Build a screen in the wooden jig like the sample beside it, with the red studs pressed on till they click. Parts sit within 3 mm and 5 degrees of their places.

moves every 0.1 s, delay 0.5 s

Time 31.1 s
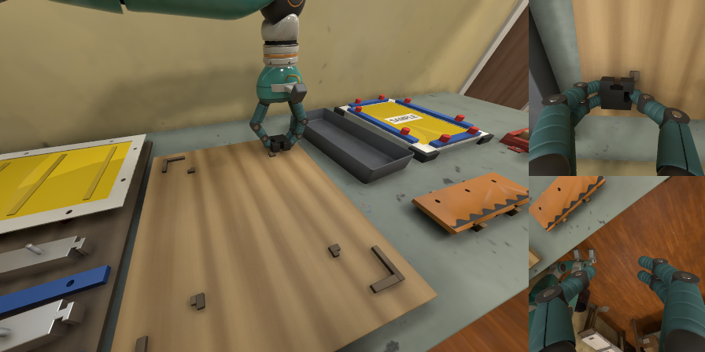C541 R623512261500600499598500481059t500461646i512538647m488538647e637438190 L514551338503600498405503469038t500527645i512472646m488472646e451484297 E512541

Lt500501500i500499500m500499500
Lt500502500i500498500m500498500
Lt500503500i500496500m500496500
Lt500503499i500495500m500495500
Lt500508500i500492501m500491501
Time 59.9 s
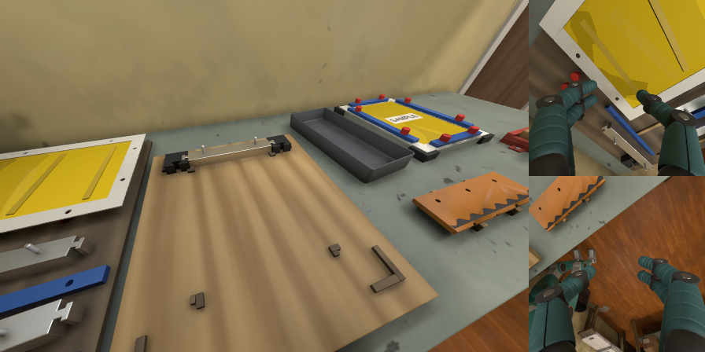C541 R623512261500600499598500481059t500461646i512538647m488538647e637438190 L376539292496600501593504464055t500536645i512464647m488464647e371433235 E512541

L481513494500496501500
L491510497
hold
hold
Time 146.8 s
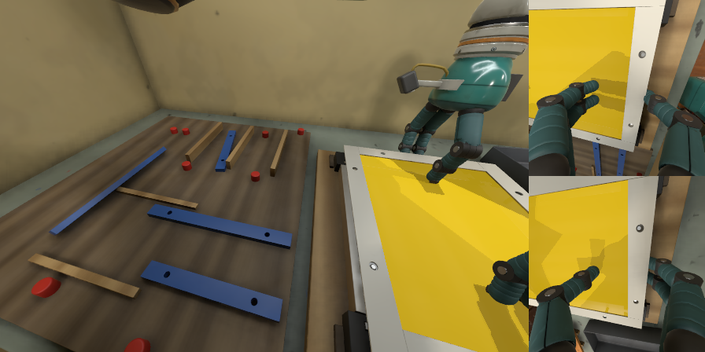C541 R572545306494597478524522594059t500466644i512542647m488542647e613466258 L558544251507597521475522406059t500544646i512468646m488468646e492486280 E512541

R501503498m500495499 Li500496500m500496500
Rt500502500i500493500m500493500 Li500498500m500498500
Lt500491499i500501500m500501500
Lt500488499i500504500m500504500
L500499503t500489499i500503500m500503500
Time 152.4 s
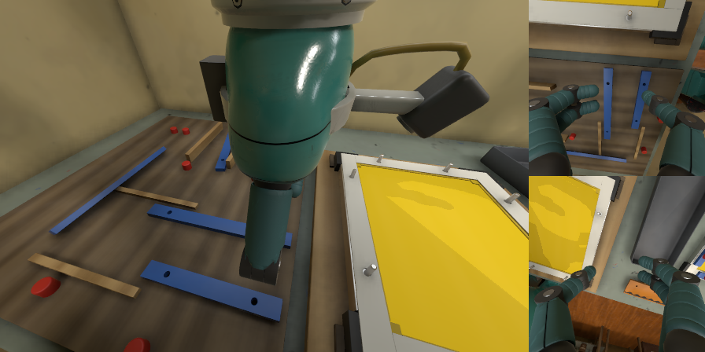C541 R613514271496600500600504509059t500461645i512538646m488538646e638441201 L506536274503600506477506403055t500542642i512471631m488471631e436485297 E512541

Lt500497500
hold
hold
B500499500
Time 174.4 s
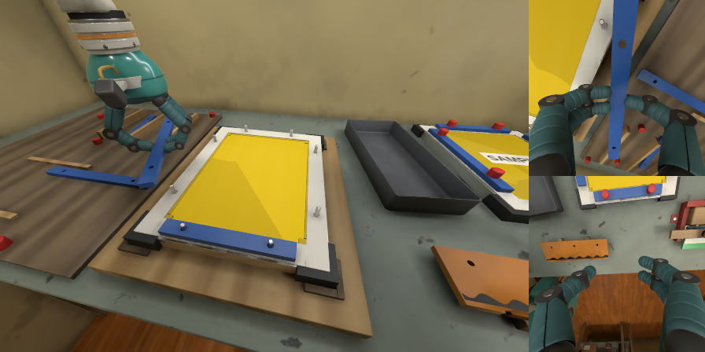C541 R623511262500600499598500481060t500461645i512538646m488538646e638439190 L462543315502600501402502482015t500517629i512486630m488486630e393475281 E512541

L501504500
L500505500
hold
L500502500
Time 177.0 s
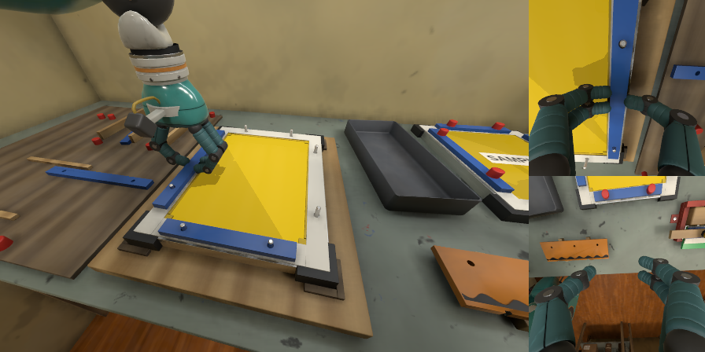C541 R623511262500600499598500481060t500461645i512538646m488538646e638439190 L474551312500600500402500519015t500517629i512486630m488486630e404482287 E512541

Lt500503500i500497500m500497500
Lt500503499i500496500m500496500
Lt500506501i500492500m500492500
Lt500506501i500491500m500492500
Lt500503501i500491501m500492501
Lt500499500i500493501m500494501
Lt500499500
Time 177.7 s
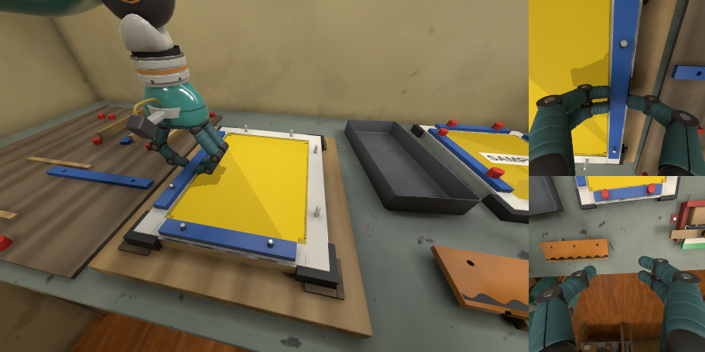C541 R623511262500600499598500481060t500461645i512538646m488538646e638439190 L474551312500600500402500519019t500520629i512485630m488484630e404482287 E512541

L500496500t500499500
L499490500500499500500i500498501
L494488500500494500500i500502501m500501501
L487490500500487500500i500503500m500503500
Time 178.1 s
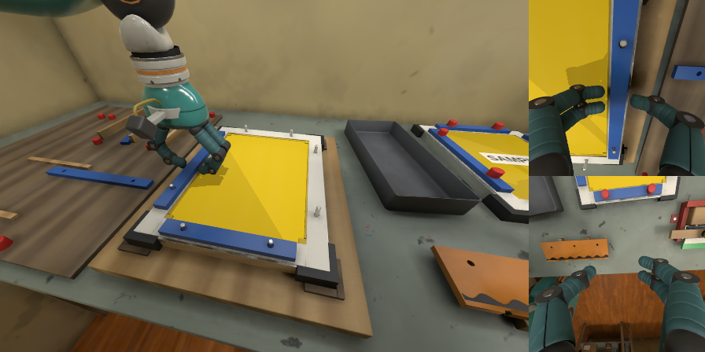C541 R623511262500600499598500481060t500461645i512538646m488538646e638439190 L474551312500600500402500519032t500526630i512476630m488477630e404482287 E512541

L477495500500478500500i500504500
L469499501500470499500
L464500501500466499500e473490482
L463500501500465499500
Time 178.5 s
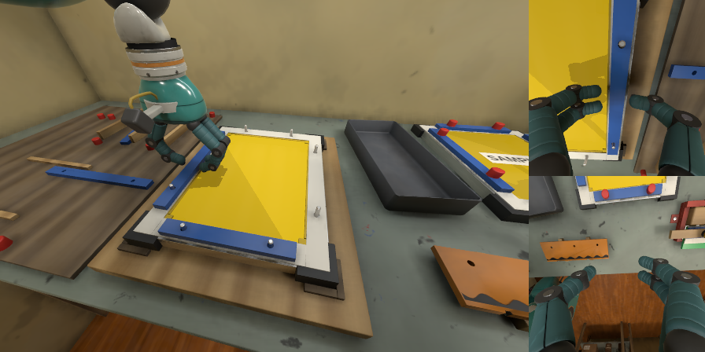C541 R623511262500600499598500481060t500461645i512538646m488538646e638439190 L473548312500600500402500517034t500524630i512473631m488474631e404481287 E512541

L463500501500464499500
L463500500500464500500
L463500500500464500500
L463500501500464500500
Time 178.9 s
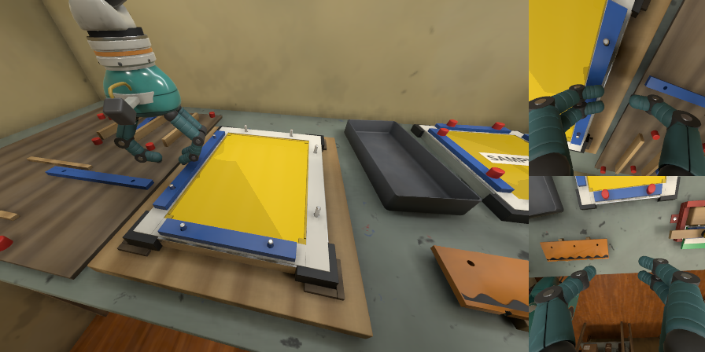C541 R623511262500600499598500481060t500461645i512538646m488538646e638439190 L463547312501600501402501482031t500524630i512477631m488476631e396479283 E512541

L464501501500466500500
L466502501501468500500
L472507501501473500500
L479511501500479499500
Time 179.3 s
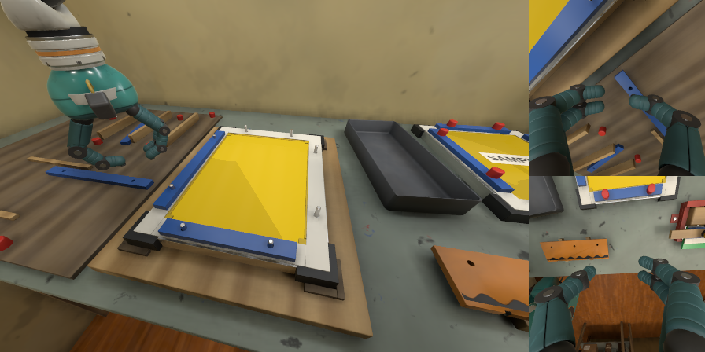C541 R623511262500600499598500481060t500461645i512538646m488538646e638439190 L447546312501600501425502434031t500524630i512477631m488477631e385474274 E512541

L488512500500487500500
L494510500500494500500
L498506500500498500500
hold
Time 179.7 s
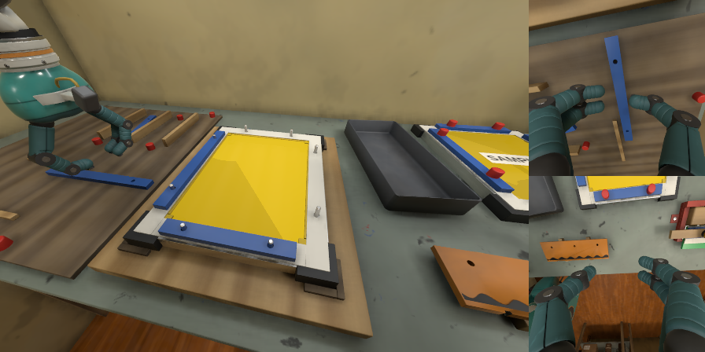C541 R623511262500600499598500481060t500461645i512538646m488538646e638439190 L432547312500600502465502406031t500524630i512477631m488477631e377469265 E512541

hold
L500505500
L500511500
L500514500
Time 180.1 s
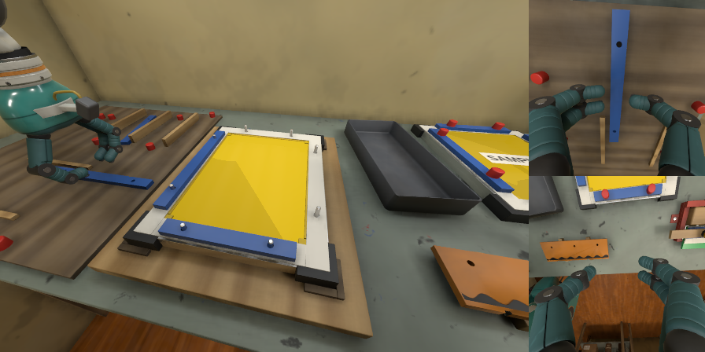C541 R623511262500600499598500481060t500461645i512538646m488538646e638439190 L427552313501600502481502402031t500524630i512477631m488477631e375470262 E512541

L500514500
L500512500
L501510500t500497500i500504500m500504500
L501507500i500505500m500505500
L500504500t500497500i500505500m500505500
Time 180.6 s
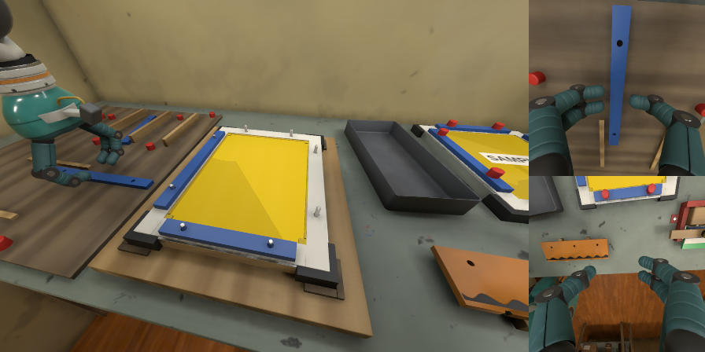C541 R623511262500600499598500481060t500461645i512538646m488538646e638439190 L427554313500600502482502402031t500524630i512477631m488477631e376471263 E512541

Lt500497501i500505500m500505500
Li500505500m500505500
Lt500497501i500505500m500505500
Lt500497501i500505500m500505500
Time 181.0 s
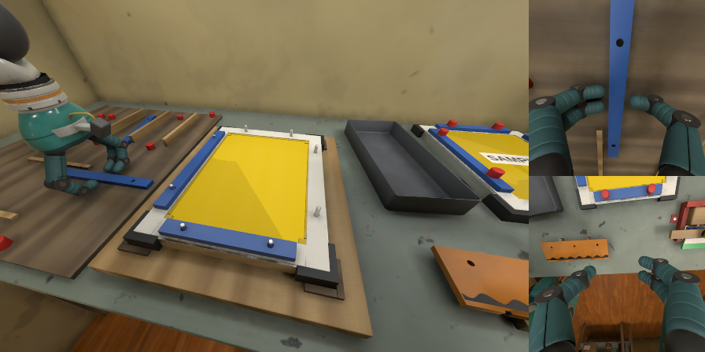C541 R623511262500600499598500481060t500461645i512538646m488538646e638439190 L427559313501600502481502402029t500524630i512478631m488477631e376474263 E512541

Lt500501500i500501500m500501500
Lt500494497i500505497m500504497
Lt500488493i500510494m500509494
Lt500483491i500513493m500513493
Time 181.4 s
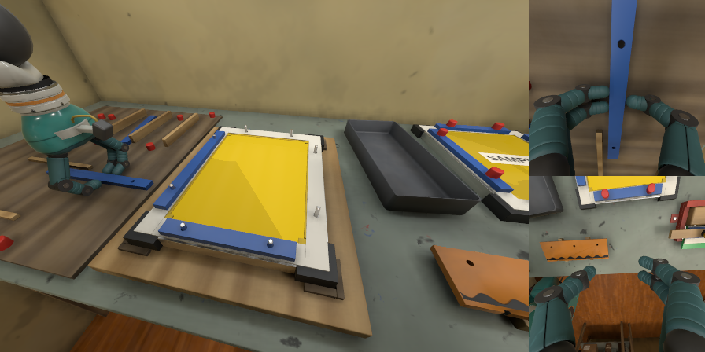C541 R623511262500600499598500481060t500461645i512538646m488538646e638439190 L427560313501600502481502402020t500520629i512484631m488483630e377475263 E512541

L499501500
L500494500t500483492i500514494m500514494
L504484500500502500500i500514493e499489501
L516472499501507500500i500515492m500514492e502486505
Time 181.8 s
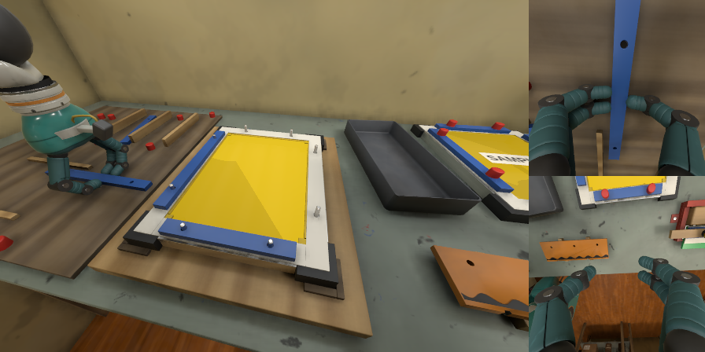C541 R623511262500600499598500481060t500461645i512538646m488538646e638439190 L427560313501600502481502402016t500519628i512487630m488486630e377475263 E512541

L530465496500513500500
L544467494500520501500
L554476493499524501500
L559487493499526501500
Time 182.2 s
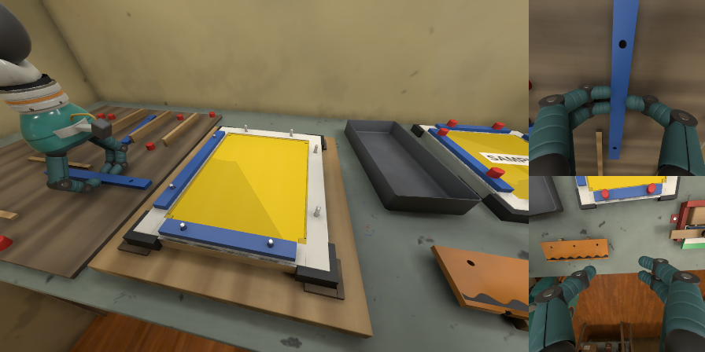C541 R623511262500600499598500481060t500461645i512538646m488538646e638439190 L427558313501600502481502402015t500518629i512487630m488486630e377474263 E512541

L560495493499527500500
L560499493499527500500
L560500493500527501500
L560501493500527501500e549510529
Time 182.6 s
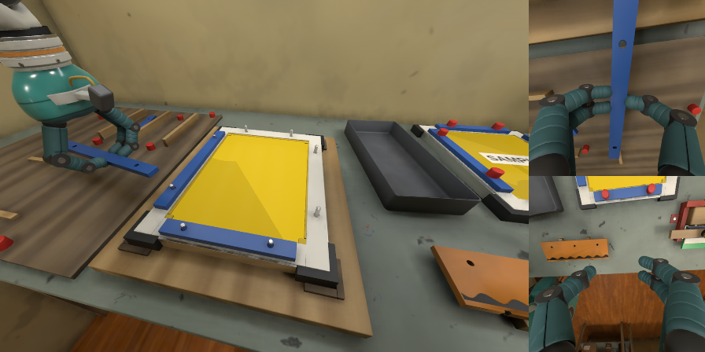C541 R623511262500600499598500481060t500461645i512538646m488538646e638439190 L442545311501600503459503409014t500518629i512487630m488487630e379471268 E512541

L560500493500527500500
L559499493500526500500
L559500492500526500500
L560500493500526501500
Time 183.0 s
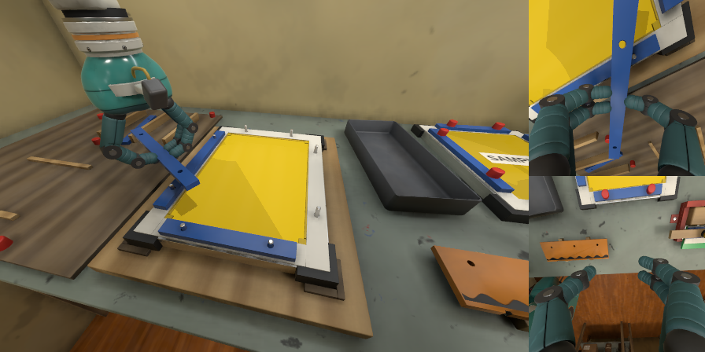C541 R623511262500600499598500481060t500461645i512538646m488538646e638439190 L468543308500600501427501432014t500518629i512487630m488487630e395478282 E512541

L560500493500526501500
L556500493500525500500
L549500493500523500500
L538499495500517500500
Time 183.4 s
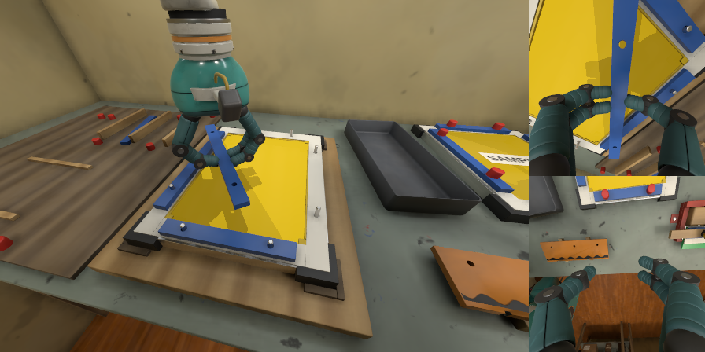C541 R623511262500600499598500481060t500461645i512538646m488538646e638439190 L493543305500600501406500465014t500518629i512487630m488487630e417482293 E512541

L526500497501512500500
L514502499501507499500
L506503499
L501504500
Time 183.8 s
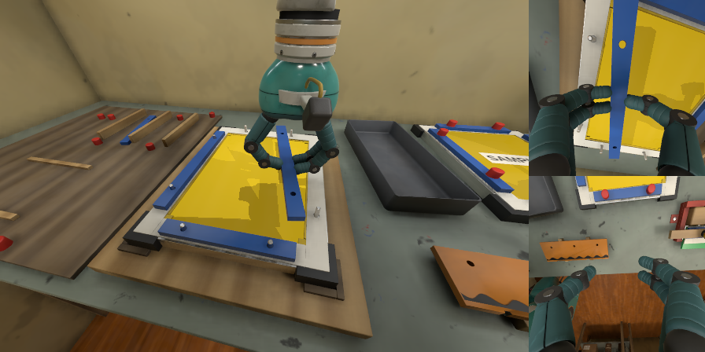C541 R623511262500600499598500481060t500461645i512538646m488538646e638439190 L518543302499600500400499503014t500518629i512487630m488487630e441483297 E512541

L500504500
L500503500500500500500
L500502500
hold
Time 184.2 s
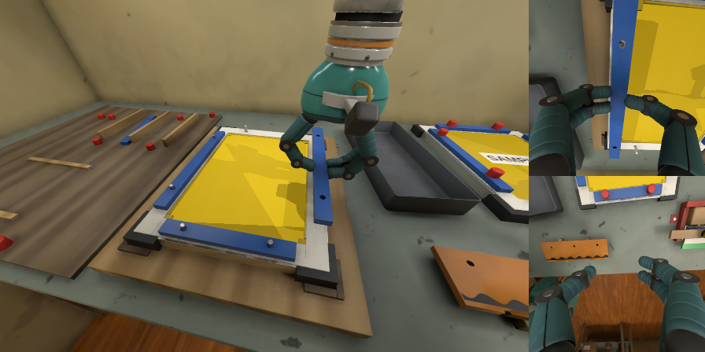C541 R623511262500600499598500481060t500461645i512538646m488538646e638439190 L528544301499600501402499519014t500518629i512487630m488487630e454483297 E512541

hold
hold
L500500500
L499502499501501499500
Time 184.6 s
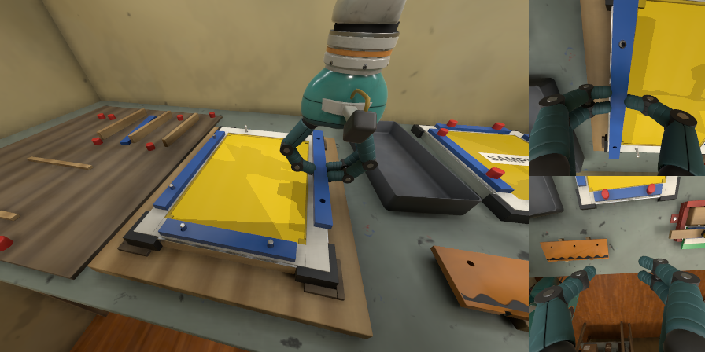C541 R623511262500600499598500481060t500461645i512538646m488538646e638439190 L528545301499600501402499519014t500518629i512487630m488487630e454483297 E512541

L499503499501501498500
L499503500
L500503500
L500503500
L500504500499500500500
L500505500
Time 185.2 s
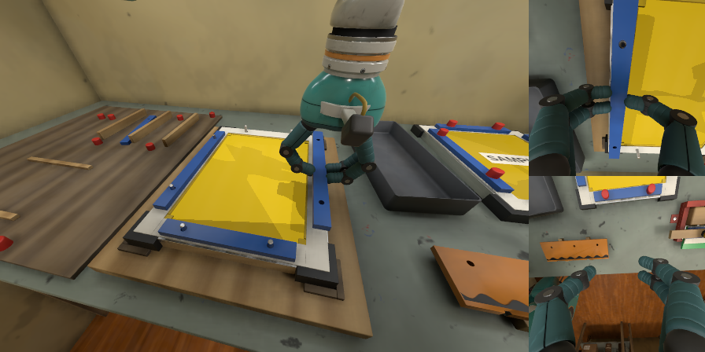C541 R623511262500600499598500481060t500461645i512538646m488538646e638439190 L528546301500600502402500520014t500518629i512487630m488487630e454484297 E512541

L500505500
L500505500
L500505500
L500504500
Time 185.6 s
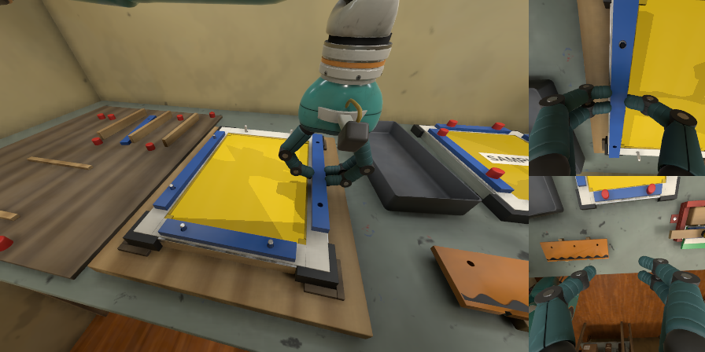C541 R623511262500600499598500481060t500461645i512538646m488538646e638439190 L528547301501600502402501519014t500518629i512487630m488487630e453485296 E512541

L500503500
L500502500
hold
L500501500
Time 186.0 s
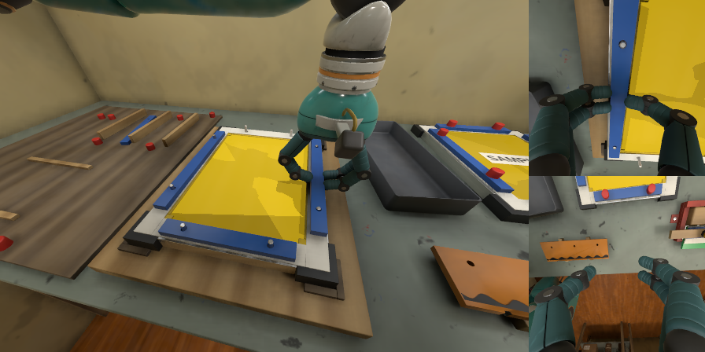C541 R623511262500600499598500481060t500461645i512538646m488538646e638439190 L528550301501600501402501519014t500518629i512487630m488487630e453486296 E512541

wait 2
Lt500491495i500508496m500508496
L500502500t500500501i500501500m500501500
Lt500502500i500499500m500499500
Lt500503500i500497500m500497500
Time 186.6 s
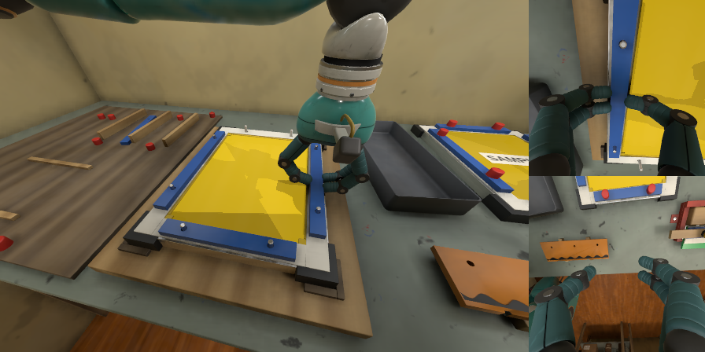C541 R623511262500600499598500481060t500461645i512538646m488538646e638439190 L528551301501600501402501520015t500518629i512487630m488487630e453487296 E512541

Lt500504500i500496500m500496500
Lt500506500i500491500m500491500
Lt500506501i500490501m500490501
Lt500505501m500493500
L500500500t500504502i500497500m500498500
L499495500t500504502i500501500
L497488501t500503502i500501500m500501500
L486483507500499500500t500499500e486487506
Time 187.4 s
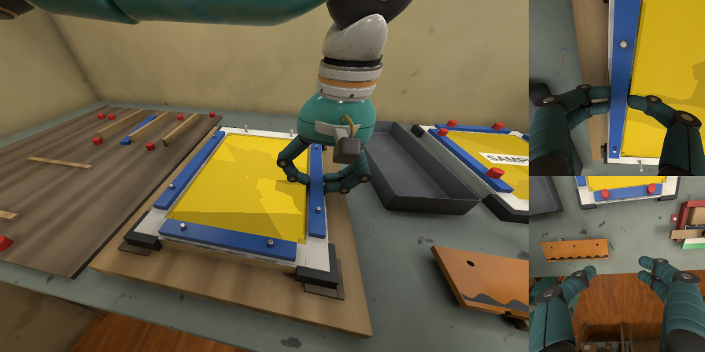C541 R623511262500600499598500481060t500461645i512538646m488538646e638439190 L528551301501600501402501520023t500522628i512483630m488482630e453487296 E512541

L473482514500498500500t500496500
L458488522499497499500
L447495527499496499500
L440500530499496499500
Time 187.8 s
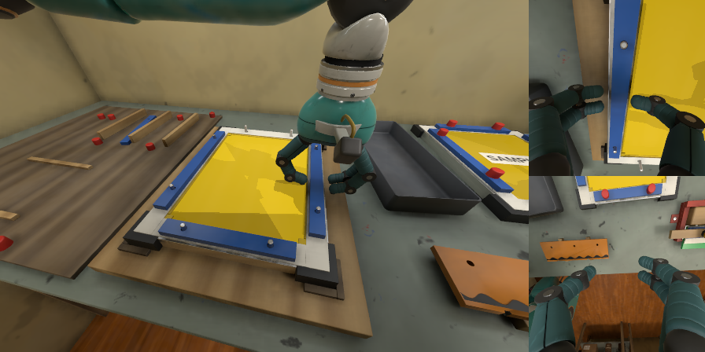C541 R623511262500600499598500481060t500461645i512538646m488538646e638439190 L528551301501600501402501519034t500527629i512476630m488476630e453487296 E512541

L439500531500496499500
L440500531500496499500
L440500530499495499500
L439501530499495499500e459489485
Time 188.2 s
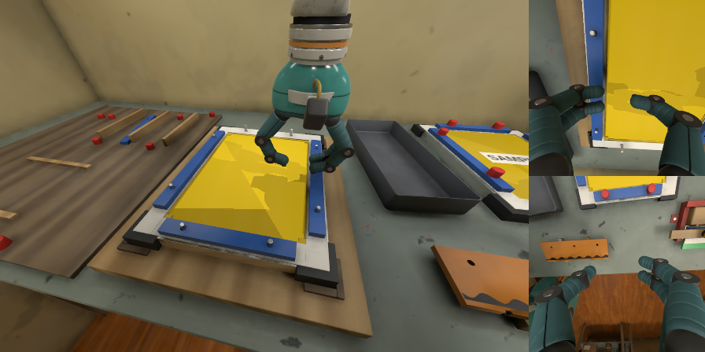C541 R622511262500600499598500481060t500461645i512538646m488538646e638439190 L517544306502600501401501517031t500525630i512477630m488477630e442482298 E512541

L440500531500496499500
L440500531500496499500
L440501530500496499500
L439500530500495499500
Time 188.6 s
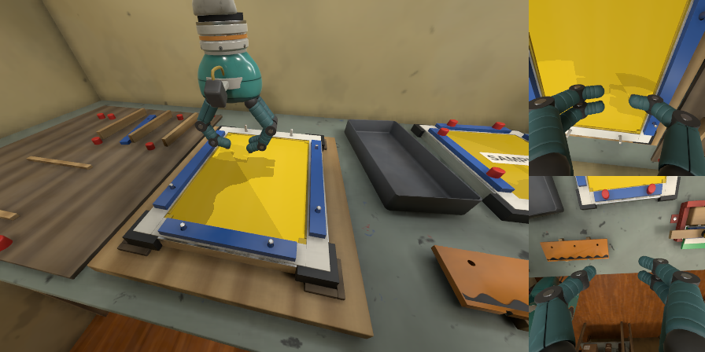C541 R623511262500600499598500481060t500461645i512538646m488538646e638439190 L491543319503600501401503511031t500524630i512477630m488477630e419480294 E512541

L439500531500495499500
L441503529500496499500
L445506528500496499500
L454511524500497500500
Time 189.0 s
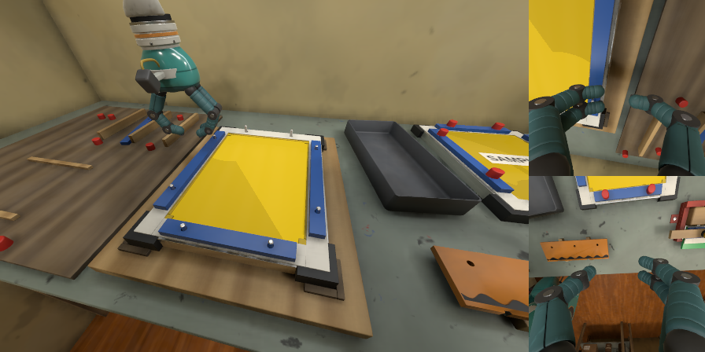C541 R623511262500600499598500481060t500461645i512538646m488538646e638439190 L465544332505600500400505504031t500524630i512477630m488477630e403476288 E512541

L465515518500498500500e503504502
L478515511501498500500
L489511506
L496506502
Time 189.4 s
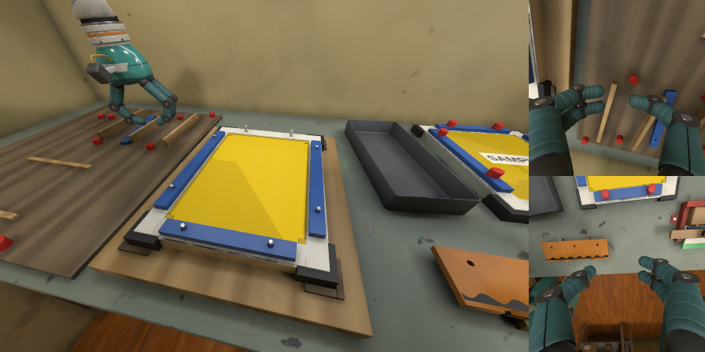C541 R623511262500600499598500481060t500461645i512538646m488538646e638439190 L439544345507600500400507498031t500524630i512477630m488477630e395475283 E512541

hold
hold
hold
L500504500
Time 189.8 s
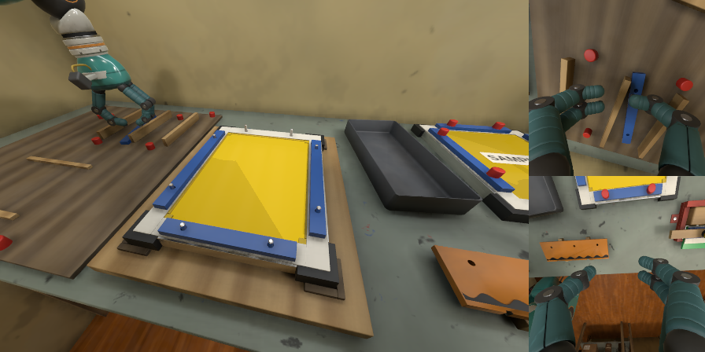C541 R622511262500600499598500481060t500461645i512538646m488538646e638439190 L423549353508600500401508494031t500524630i512477630m488477630e396476283 E512541

L500508500
L501511500
L500510500
L500509500
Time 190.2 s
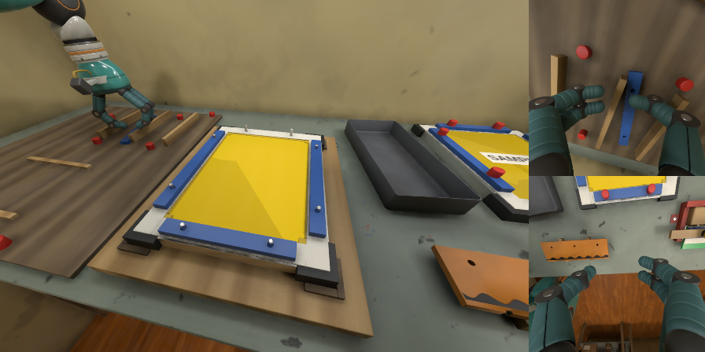C541 R623511262500600499598500481060t500461645i512538646m488538646e638439190 L422551353508600501401508493031t500524630i512477630m488477630e396477283 E512541

L500508500
L500506500
L500503500
hold
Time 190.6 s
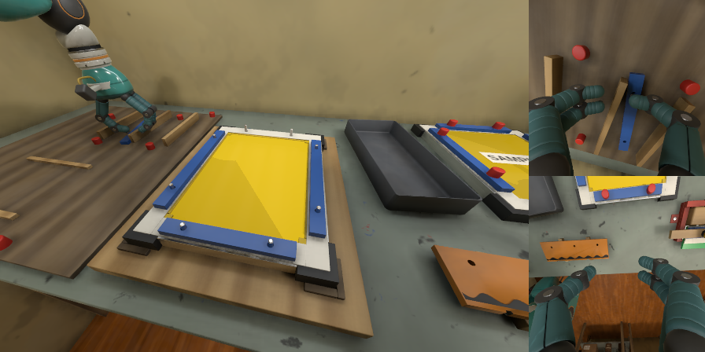C541 R623511262500600499598500481060t500461645i512538646m488538646e638439190 L422554354508600501401508493031t500524630i512477630m488477630e397479283 E512541

hold
L501502498
L501501495t500501501
L500501488
L500501481
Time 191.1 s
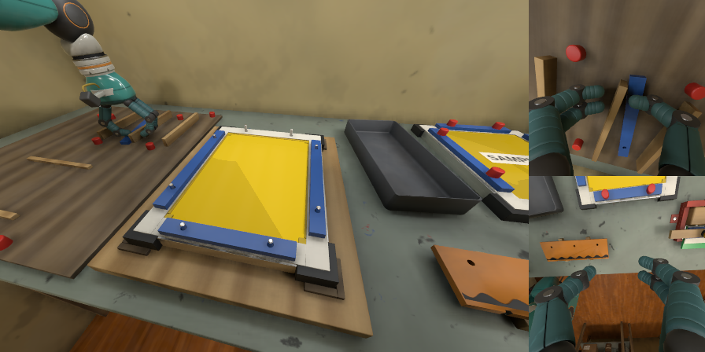C541 R623511262500600499598500481060t500461645i512538646m488538646e638439190 L422557354508600501401508493030t500523629i512477630m488477630e398480284 E512541

L500501476t500502501
L501501474
L501501474
L501501475
L501501480
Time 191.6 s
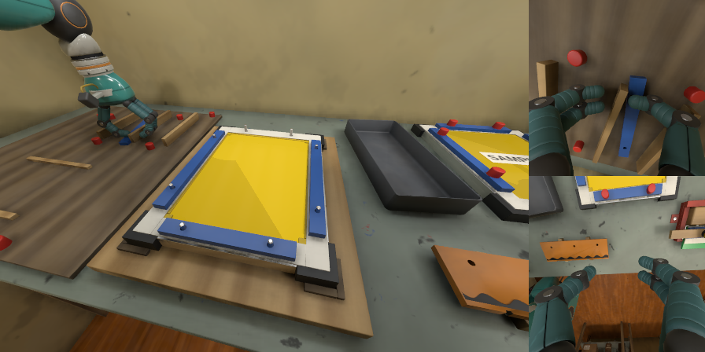C541 R623511262500600499598500481060t500461645i512538646m488538646e638439190 L422557351507600501401508493030t500523629i512477630m488477630e395480282 E512541

L500500485t500499500
L500500491
L500499496
L500498499
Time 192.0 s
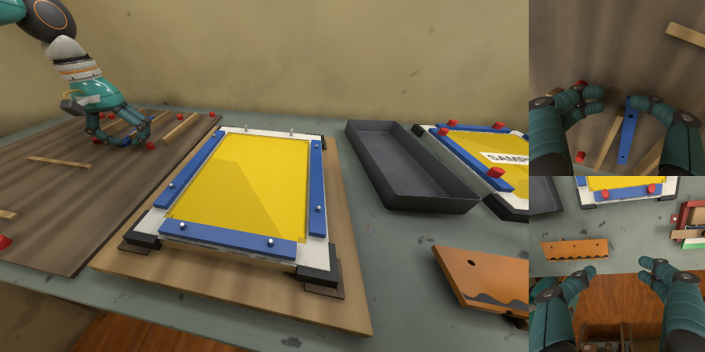C541 R623511262500600499598500481060t500461645i512538646m488538646e638439190 L423557341507600501400507493031t500524629i512477630m488477630e388478276 E512541

L500497501
L497492504500501501500
L493488508499501502500
L488488514499501503500
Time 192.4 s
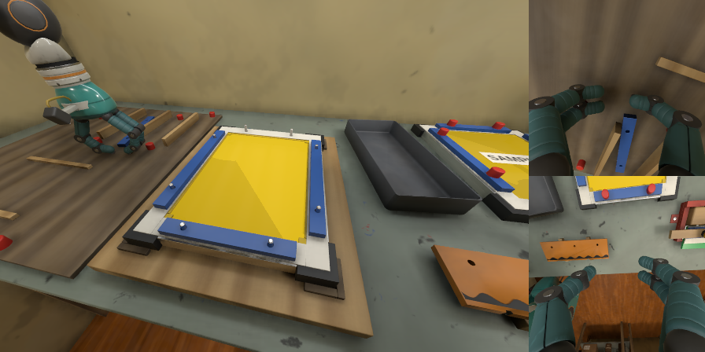C541 R623511262500600499598500481060t500461645i512538646m488538646e638439190 L423557334508600501401508493031t500524630i512477630m488477630e383476272 E512541

L486492517500502503500
L489497513500502503500
L494499508500501502500e505497505
hold
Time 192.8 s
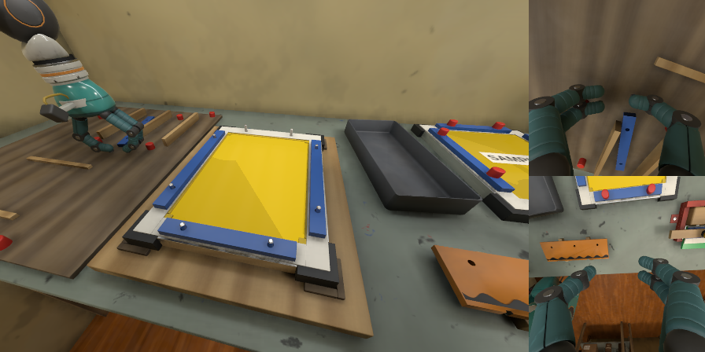C541 R623511262500600499598500481060t500461645i512538646m488538646e638439190 L422555335507600501400507494030t500524630i512477630m488477630e383475272 E512541

hold
hold
hold
L502499505
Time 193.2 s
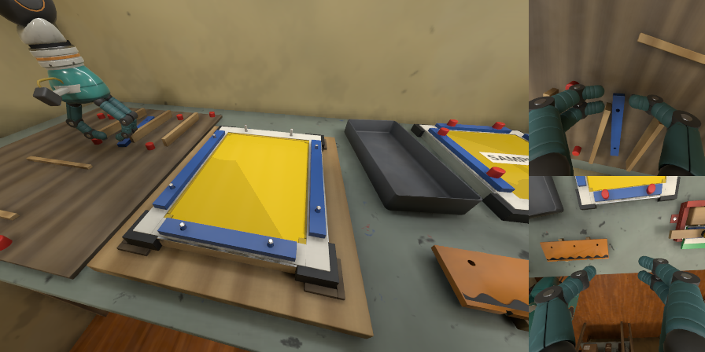C541 R623511262500600499598500481060t500461645i512538646m488538646e638439190 L417552341503600500400503496030t500524630i512477630m488477630e386474275 E512541

L506498511500499499500
L512498517500498497500
L514500520500498496500
L511500517500499497500
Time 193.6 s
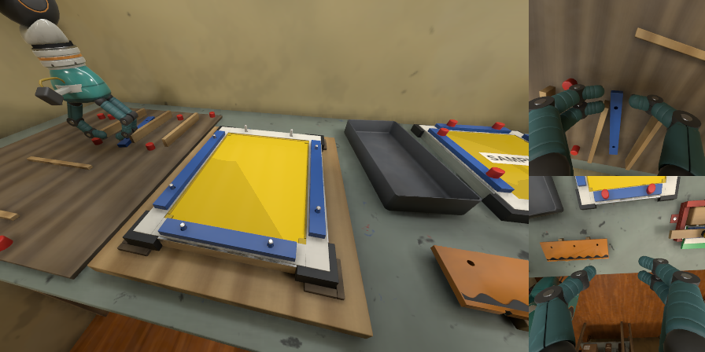C541 R623511262500600499598500481060t500461645i512538646m488538646e638439190 L417552341503600500400503496030t500524630i512477630m488477630e386474275 E512541

L506500510500499498500
hold
hold
hold
